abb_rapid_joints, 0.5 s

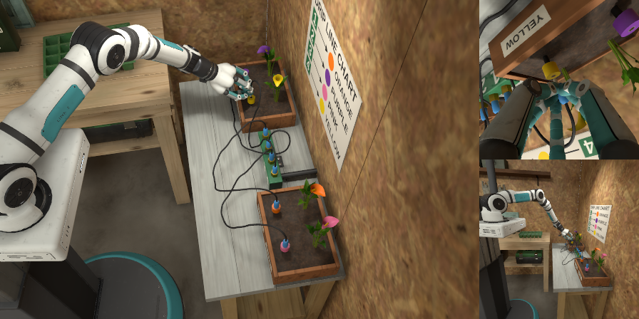R joints -58 71 69 -80 35 116, 578 566 139, 72 8 -69, 67 14 73, 13, tips 0 -11 146, 9 -3 144, 13 10 147, -13 9 147, -9 -3 144. Torso joints 872. Base. Camera 573 -483 1342, -1 54 -84, 100 0 -2
MoveAbsJ [-58.2,70.9,68.9,-80.4,35.2,115.7], vmax, fine, tool0;
g_MoveTo 13.1;
Set_thumb [0.0,-11.1,145.6];
Set_index [9.1,-2.5,144.5];
Set_middle [13.1,9.6,147.3];
Set_ring [-13.4,9.3,147.1];
Set_little [-9.1,-2.7,144.2];
Set_torso [871.9];
Set_base [0.0,0.0,0.0];

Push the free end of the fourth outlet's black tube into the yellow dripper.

MoveAbsJ [-58.0,72.3,67.4,-80.8,35.0,116.0], vmax, fine, tool0;
g_MoveTo 0.0;
Set_thumb [0.0,-7.5,143.6];
Set_index [6.1,-1.4,143.0];
Set_middle [2.6,3.3,141.7];
Set_ring [-3.5,4.7,142.6];
Set_little [-6.2,-1.5,142.9];
Set_base [0.0,-0.1,0.0];
